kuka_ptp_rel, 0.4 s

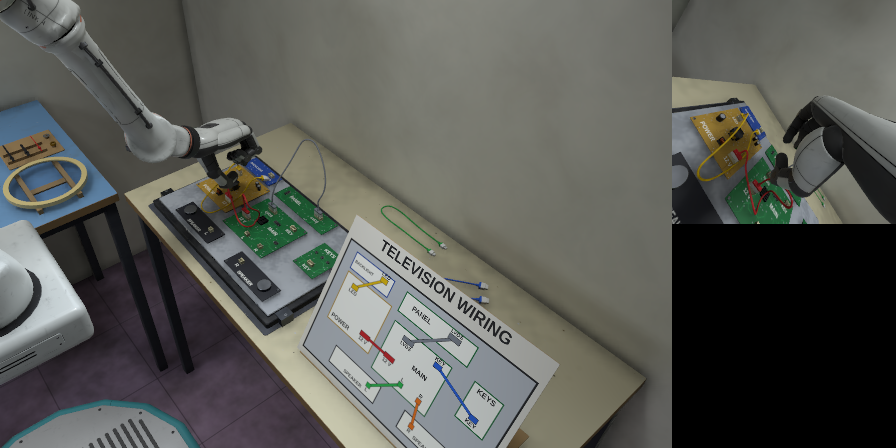R joints -14 23 133 15 -38 -11, 627 131 136, 37 -13 -92, 86 41 29, 10, tips 25 44 154, 25 89 156, 9 62 105, -14 57 93, -30 55 85. Torso joints 585. Base. Camera 105 -854 967, 47 58 -67, 78 -63 0

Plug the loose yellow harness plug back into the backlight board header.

PTP_REL {A1 -6.33, A2 3.81, A3 -5.74, A4 32.96, A5 -3.21, A6 -2.53}
GRIP(10.5)
